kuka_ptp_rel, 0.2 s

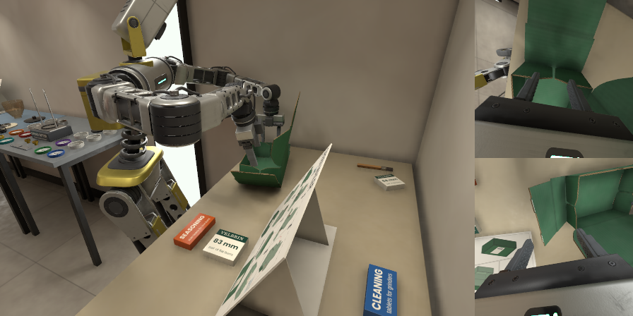R joints 91 45 -94 121 79 -70 85, 407 -94 188, 22 24 -95, 10 96 27, 85. L joints 70 49 -82 92 77 -84 -60, 469 251 90, 0 0 -100, 97 -23 0, 55. Torso joints 428. Base. Camera 420 -877 548, -8 90 -43, 100 7 -4

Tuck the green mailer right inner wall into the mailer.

R: PTP_REL {A1 -0.79, A2 3.69, A3 -0.09, A4 0.01, A5 -0.59, A6 3.71, A7 1.96}
L: PTP_REL {A1 0.07, A2 0.05, A3 0.05, A4 0.00, A5 0.10, A6 -0.08, A7 -0.07}
L: GRIP(56.0)
SET_torso({t1 -1.0})
